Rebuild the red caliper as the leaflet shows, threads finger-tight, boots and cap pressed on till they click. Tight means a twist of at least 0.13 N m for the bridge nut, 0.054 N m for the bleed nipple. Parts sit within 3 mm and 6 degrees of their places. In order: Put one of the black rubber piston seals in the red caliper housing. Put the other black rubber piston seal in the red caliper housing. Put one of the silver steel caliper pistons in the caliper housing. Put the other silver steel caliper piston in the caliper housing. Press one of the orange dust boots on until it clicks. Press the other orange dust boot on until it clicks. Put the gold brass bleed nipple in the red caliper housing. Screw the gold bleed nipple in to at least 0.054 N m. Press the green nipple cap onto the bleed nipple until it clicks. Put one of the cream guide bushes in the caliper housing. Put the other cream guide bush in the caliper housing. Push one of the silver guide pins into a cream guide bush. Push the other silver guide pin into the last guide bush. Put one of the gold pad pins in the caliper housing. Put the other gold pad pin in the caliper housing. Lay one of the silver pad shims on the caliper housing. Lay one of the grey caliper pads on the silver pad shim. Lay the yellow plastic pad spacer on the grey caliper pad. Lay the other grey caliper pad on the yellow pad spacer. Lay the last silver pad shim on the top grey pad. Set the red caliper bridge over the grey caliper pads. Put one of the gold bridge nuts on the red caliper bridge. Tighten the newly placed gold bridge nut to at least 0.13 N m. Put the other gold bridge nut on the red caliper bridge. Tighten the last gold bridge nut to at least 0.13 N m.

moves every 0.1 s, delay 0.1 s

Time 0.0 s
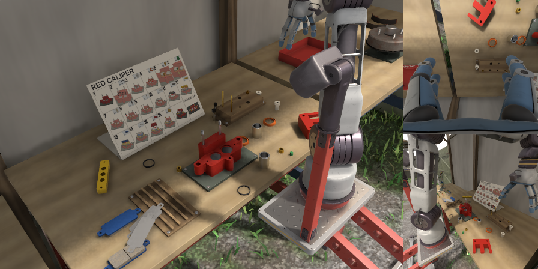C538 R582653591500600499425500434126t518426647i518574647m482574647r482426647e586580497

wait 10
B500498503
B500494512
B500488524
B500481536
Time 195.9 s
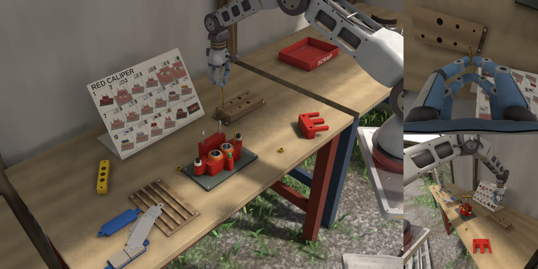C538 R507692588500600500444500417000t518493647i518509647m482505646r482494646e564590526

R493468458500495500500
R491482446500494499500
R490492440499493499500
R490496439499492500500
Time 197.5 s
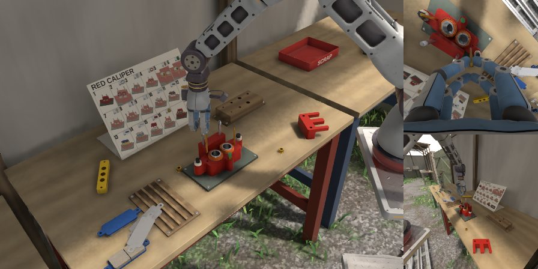C538 R488686498500600500480500402000t518493647i518509647m482505646r482494646e557560478

R500512499
hold
hold
R500500500
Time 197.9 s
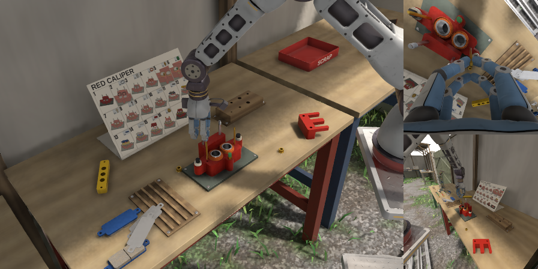C538 R488691497500600500480500402000t518493647i518509647m482505646r482494646e554562477

hold
R500503501499500501500
R501505502
R501504502499500501500
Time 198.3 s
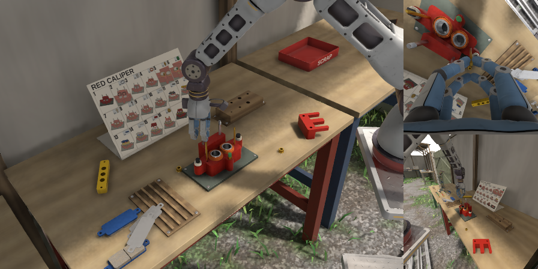C538 R488692497499600499480499402000t518493647i518509647m482505646r482494646e554562478

hold
R500502500
R500505500
hold
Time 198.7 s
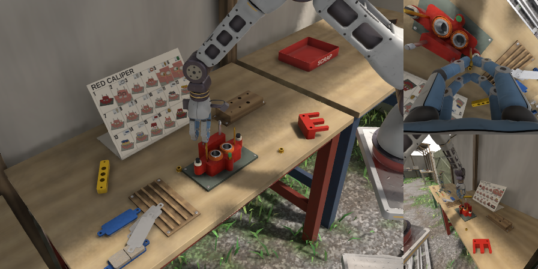C538 R489693497498600499480498402000t518493647i518509647m482505646r482494646e554563478

hold
hold
R500504500
R500508500
R500514500
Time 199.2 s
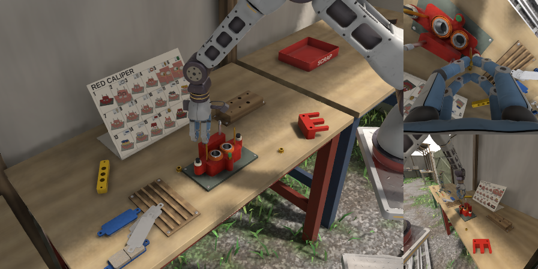C538 R489694498498600499480498402000t518493647i518509647m482505646r482494646e553564479

R500517500
R500517500
R500512500t500510495i500484492m500486493r500514493
R500506500t500503499i500494498m500495498r500505498
